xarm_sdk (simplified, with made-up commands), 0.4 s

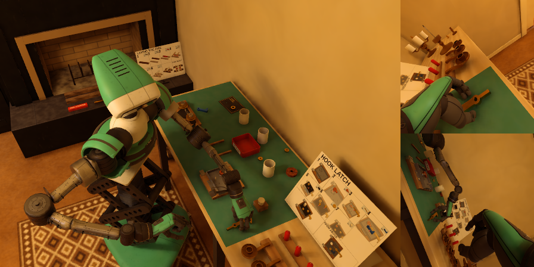R 444 -318 183, 74 20 -65, 25 81 53, 20, tips 15 22 124, 15 71 125, 6 43 74, -10 40 66, -21 40 59. L 600 -100 15, 0 0 -100, -77 64 0, 34, tips 15 -22 124, 24 -71 125, 6 -71 125, -10 -40 66, -22 -39 60. Base. Camera 819 -992 1389, -30 68 -68, 93 38 -3
right.set_servo_cartesian([443.9, -317.9, 183.4, 140.4, 33.1, 138.4])
right.set_gripper_position(179)
right.move_thumb(15.1, 22.1, 124.2)
right.move_index(15.3, 71.4, 125.4)
right.move_middle(6.4, 43.1, 74.0)
right.move_ring(-9.7, 40.3, 66.0)
right.move_little(-21.1, 39.5, 59.2)
left.set_servo_cartesian([599.7, -99.7, 14.8, 179.9, -0.2, -129.9])
left.set_gripper_position(300)
left.move_thumb(14.7, -22.2, 124.5)
left.move_index(23.6, -71.1, 125.3)
left.move_middle(6.2, -71.0, 125.3)
left.move_ring(-9.9, -40.2, 66.4)
left.move_little(-21.5, -39.0, 60.1)
base.move(0.0, 0.0, 0.0)

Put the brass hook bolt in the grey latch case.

right.set_servo_cartesian([444.0, -317.8, 183.4, 140.5, 33.2, 138.5])
right.set_gripper_position(183)
right.move_thumb(15.2, 21.9, 124.2)
right.move_index(15.3, 71.6, 125.3)
right.move_middle(6.4, 43.5, 73.4)
right.move_little(-21.7, 39.5, 58.6)
left.set_servo_cartesian([599.7, -100.7, 15.8, 179.9, -0.2, -129.9])
left.set_gripper_position(187)
left.move_thumb(14.8, -29.9, 124.5)
left.move_index(23.6, -64.7, 125.3)
left.move_middle(6.2, -64.7, 125.3)
left.move_ring(-10.0, -40.6, 66.6)
left.move_little(-21.2, -39.1, 60.4)
